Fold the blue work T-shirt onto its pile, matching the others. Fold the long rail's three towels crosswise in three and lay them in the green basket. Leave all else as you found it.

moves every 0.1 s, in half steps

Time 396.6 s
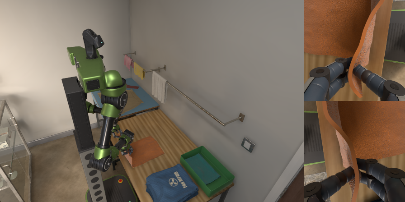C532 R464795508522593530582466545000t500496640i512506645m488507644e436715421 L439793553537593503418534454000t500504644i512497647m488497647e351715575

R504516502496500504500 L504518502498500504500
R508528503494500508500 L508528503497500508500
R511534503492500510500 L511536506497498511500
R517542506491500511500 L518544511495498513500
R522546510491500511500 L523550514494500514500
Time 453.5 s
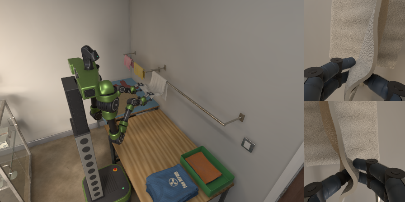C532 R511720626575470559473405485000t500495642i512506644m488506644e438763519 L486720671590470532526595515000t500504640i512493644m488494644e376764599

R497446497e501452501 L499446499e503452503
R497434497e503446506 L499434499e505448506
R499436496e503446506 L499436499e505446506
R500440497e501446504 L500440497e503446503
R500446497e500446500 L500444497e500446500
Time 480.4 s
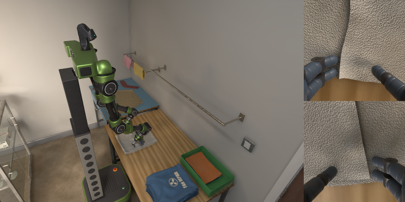C532 R478828561490599510587503549053t500464646i512534647m488534647e444728515 L451828608504599486412497452054t500536646i512466647m488465647e393728606

R500486500497500494500 L511486498507498502500
R496476498496500493500 L510474496508500500500
R490468495496500493500 L500466494510500499500
R479468486499500493500 L484466488509500498500
R467470481502500493500 L467470481506500495500
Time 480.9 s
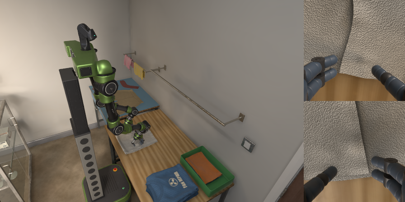C532 R478823561495600508587500549053t500464646i512534647m488534647e439729512 L452823607504600492413499451054t500536646i512465647m488465647e389729605

R455478474 L453478472503500494500
R449486471503500494500 L443486468503500494500
R445492469 L439492466
R443494468502500496500 L438494464502500496500
R442496466502500496500 L438496464502500496500
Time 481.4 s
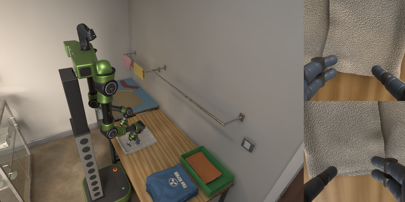C532 R469820555498600509587497548053t500464646i512534647m488534647e429729501 L442820602507600494413503451054t500536646i512465647m488465647e374729602

R441498465503500494500 L438498464503500494500
R438502464503500494500 L439502466503500494500
R439506466503500494500 L439506466503500494500
R441512467503500494500 L443512468502500493500
R448518469504500496500 L448518472
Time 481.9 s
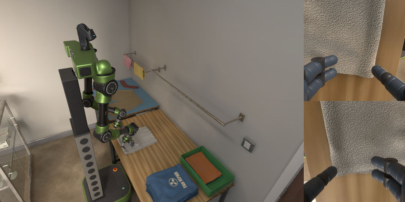C532 R455821548503599511587492548053t500464646i512534647m488534647e420727490 L428821594511599497413508452054t500536646i512465647m488465647e360727602

R457526474504500496500 L460524477502500496500
R471530483504500496500 L471530483502500496500
R483532491 L482532489
R490530495 L490530495
R496520498 L496520498501500499500
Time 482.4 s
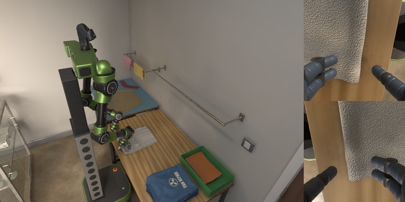C532 R449826545505599513587489548053t500464646i512534647m488534647e419726485 L422826591514599498413511452054t500536646i512465647m488465647e355726603

L500510500
hold
hold
R499500499
hold
R499504499 L500504500
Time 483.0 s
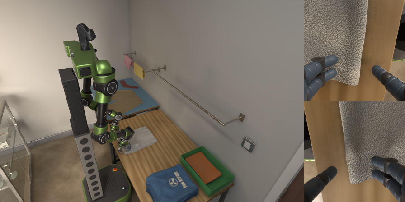C532 R449828544505599514587489548053t500464646i512534647m488534647e419726485 L422828591514599498413512452054t500536646i512465647m488465647e356726604

R499510499497500500500 L500510500499500501500
R497516500 L500516500
R497516500 L500516500
R500514500 L499514499499500501500
L500510500
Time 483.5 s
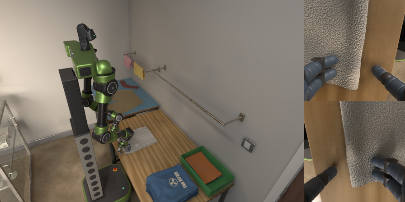C532 R448831544505599512587489548053t500464646i512534647m488534647e420726487 L422831591513599497413510452054t500536646i512465647m488465647e358727603

R500506500t500503500i500498500m500498500 Lt500497500i500502500m500502500
R501504501501500499500t500509498i500494499m500494499 L501504501501500499500t500491499i500507499m500507499
R504504502t500517496i500487498m500487498 L504504502t500482496i500514497m500514497
R506504503503500497500t500528490i500478494m500477494 L507504505502500496500t500471490i500523494m500523494
R506502503502500496500t500524492i500479495m500478495 L506502503t500477492m500520495
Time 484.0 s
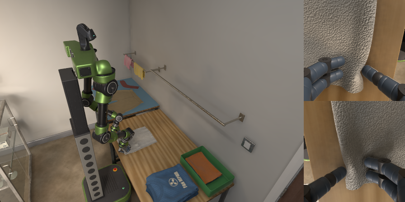C532 R449832545506599513587488548018t500485640i512520643m488520644e420727487 L423832591514599498413511452017t500515640i512481643m488480643e359727603

R504500502t500491504i500504502m500504502 L504500504502500496500t500509503i500495502m500496502
R504500502502500496500t500483508i500510504m500510504 L504500502t500517507i500490504m500491504
R504500502t500478508i500513504m500514504 L504500502502500496500t500521508i500488505m500488505
R506500503503500497500t500494503i500504502m500507503 L506500503t500505503i500497502m500494503
R506502503503500497500 L506502503502500496500t500497500i500502500m500501500
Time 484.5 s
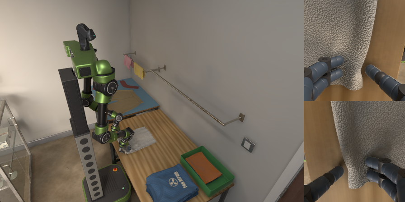C532 R450831545508599514587486548034t500474645i512526647m488527647e420726487 L424831592517599498413514452034t500526645i512475647m488474647e358727603

R506504503503500494500t500502500i500498500m500499500 L506504503503500494500t500487496i500511497m500511497
R506504503505500493500t500514496i500489497m500488497 L506504503505500493500t500475490i500519493m500520493
R507504505505500490500t500524491i500482494m500481494 L504502504506500492500t500477490i500519493m500520493
R506502503508500488500t500531484i500475490m500474490 L504498502506500489500t500475487i500522491m500523491
R504500502508500485500t500527485i500477491m500476490 L503498503508500485500t500482491i500517494
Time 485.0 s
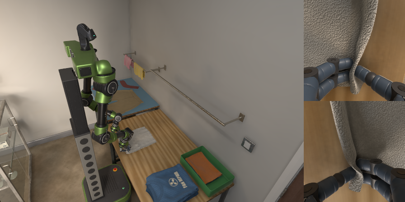C532 R452831546514597518585479547000t500494638i512510642m488511642e419726485 L426831592522597502414521452001t500507639i512490642m488489643e356727604

R503500500509500483500t500517491i500484494m500483493 L501500501509500483500t500484492i500515495m500516494
R503498500512500481500t500517492i500484494m500483494 L501500501512500481500t500481490i500517493m500518493
R503498503514500477500t500517491i500483493m500483493 L503500500512500478500
R503500500515500472500t500519490i500482492m500482492 L504500502515500472500t500480489i500518492m500519492
R503502503517500468500t500520489i500481492m500481491 L504500502517500468500t500479489m500520491
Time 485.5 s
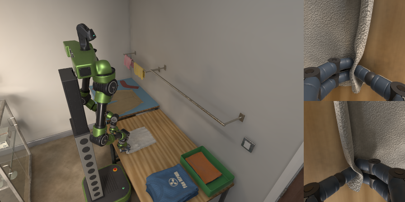C532 R453831547530592526581461545000t500495639i512509643m488510643e419724478 L426831593538592511419538455000t500507640i512491643m488489644e351725607

R503500500515500472500i500481491 L501500501515500472500t500479488i500519491
R501500501m500480491
Rt500519489i500481491 L501500501503500492500t500479488i500520491m500521490
Rt500518490i500482492m500482492
Rt500520488i500480491m500480490
Rt500521487i500480490m500479490 Lt500478487i500520490
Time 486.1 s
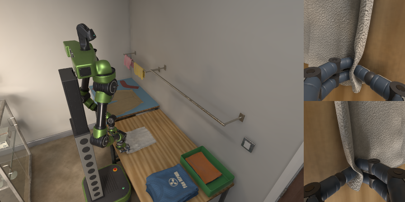C532 R453831547539587531576451542000t500495640i512509644m488510644e421722473 L427831593547587516424549457000t500507640i512491644m488489645e348723612

Lm500522489
Ri500480490
Rm500479489
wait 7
L501502501
hold
hold
hold
R504490502503500497500 L504490502501500499500
R507480505 L506480503502500496500
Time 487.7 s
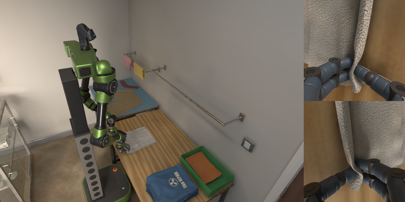C532 R453831547539587531576451542000t500495640i512509644m488509644e421722472 L427831593547587516424549457000t500507640i512491644m488490645e348723612

R510470505504500496500 L508470506503502494500
R511462506505498493500 L510464508505502493500
R511456506506498492500 L512456508505502490500i500521490
R515450511508498490500 L517450509505500490500
R519446512508500490500 L521446511506500489500
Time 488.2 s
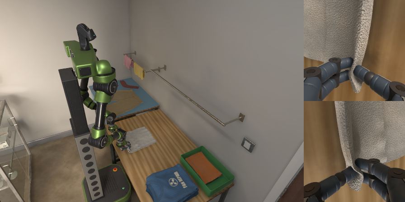C532 R456823548543584535573446541000t500495640i512509644m488509644e419720469 L430823595552584517426554459000t500507640i512491644m488490645e344722613

R523442514508500490500 L525442513506500489500
R528438515508500488500 L528436515508502488500
R532434517508500488500 L533434519506500486500
R537432520508500488500 L539432522506500486500t500478487
R543432523508500488500 L544434522508500488500
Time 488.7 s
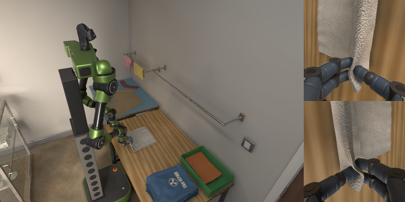C532 R462810552549578539569438538000t500495640i512509644m488509644e416718465 L436810598559578521431562462000t500507640i512491644m488490645e339720613

R547434522508500488500 L546434523508500488500
R551436524506500486500 L548436524508500488500
R554438524506500486500 L553438525508500488500
R553440525508500488500 L554440527508500488500
R554442524508500488500 L555440525508500488500
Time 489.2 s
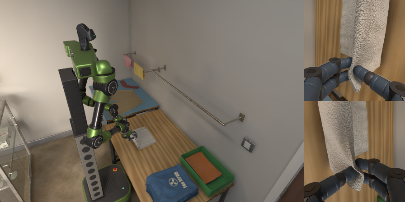C532 R473796557556571543563430535000t500495640i512509644m488509644e411718468 L447796603566571524437570466000t500506640i512491644m488490645e340720609

R554440524508500488500 L554440524508500488500
R556440522506500486500 L553440522508500488500
R556438522506500486500 L553438522508500488500i500521489
R553438519506500486500 L554438521508500488500
R554436518506500486500t500521487 L554436518508500488500
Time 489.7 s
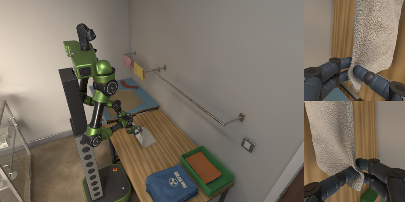C532 R484783562562564547556423531000t500495640i512509644m488509644e409720473 L459783608572564528444577469000t500506640i512491644m488490645e344722606

R553438517508500488500 L553438517508500488500
R554438515508500488500 L554438515509500486500
R555438512508502488500i500479489 L555438512508500488500
R556438511506502486500 L555438512506500486500
R556436511506500486500 L556438511508500488500
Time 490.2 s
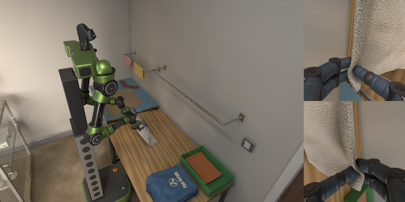C532 R496770565567555549549417527000t500495640i512509644m488509644e408722480 L471770611577555531451583474000t500506640i512491644m488489645e350725604

R555438510506500486500 L556438508508500488500
R556438508509500486500 L556436508508500488500
R556438506509500486500 L555438507508500488500
R555436504508500488500 L556438506506500486500
R557436503506500486500 L557438503508500485500
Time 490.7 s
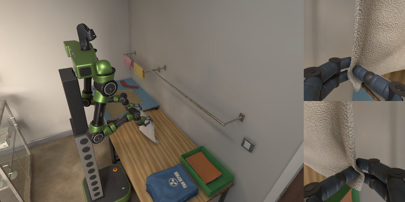C532 R507758567571547552541412523000t500496640i512509644m488509644e410724486 L482758613582547533458588478000t500506640i512491645m488489645e359727604

R555436501506500486500 L555436501508500485500
R557436500508502485500 L554436500509500486500
R554436497508502485500 L552436498509500486500
R554438497508500485500 L554436497509500486500
R554438494509500486500 L554436494508500485500
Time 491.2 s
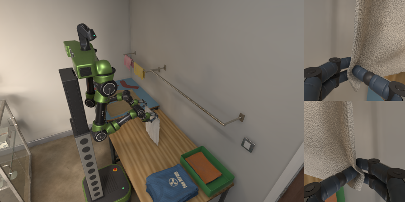C532 R521743567576536554531407517000t500496640i512509644m488509644e414726493 L495743613586536536468593483000t500505640i512491645m488489645e370729603

R554436491509500486500 L554436491508500485500
R553438490508500485500 L553438490508500485500
R552440488508500485500 L554440488506500486500
R550442487506500486500 L550444487508500488500
R547446487508500488500 L546446488508500488500
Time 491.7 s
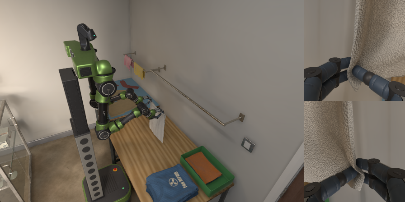C532 R533730565579525556522403512000t500496640i512509644m488510645e420728499 L507730611589525538478597488000t500505640i512491645m488489645e381729602

R542450486506500489500t500521487 L540452488506500489500
R537456488506500489500 L537454488506500489500
R533460489505502490500 L532460487505500490500
R527464489505502490500 L527464489506500492500
R525468488505500493500 L523470490505500493500
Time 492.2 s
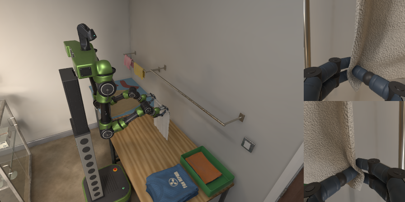C532 R541721562581517557515401508000t500496640i512509644m488510645e425729503 L515721608591517539485599492000t500505640i512491645m488489645e389729601

R520474490503500494500 L519474491503500494500
R513482494502500496500 L513482494
hold
hold
hold
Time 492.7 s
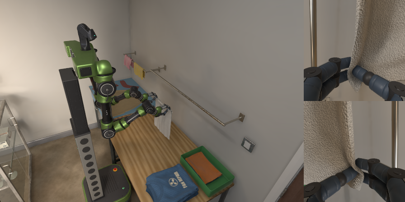C532 R544718561581514557512401507000t500496640i512509644m488510645e428729504 L519718607591514539487599494000t500505640i512491645m488489645e393728600

hold
hold
hold
R494498500 L494498500
hold
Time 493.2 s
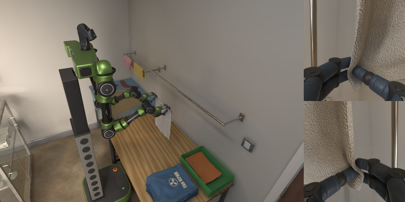C532 R544717561581514557512401507000t500496640i512509644m488510645e427729504 L519718607591514539487599493000t500505640i512491645m488489645e393728600

hold
hold
hold
hold
hold
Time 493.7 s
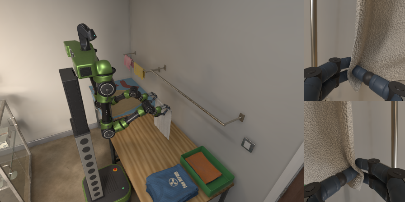C532 R544717561581514557512401507000t500496640i512509644m488510645e427729504 L518717607591514539487599493000t500505640i512491645m488489645e392728600

hold
hold
hold
hold
hold
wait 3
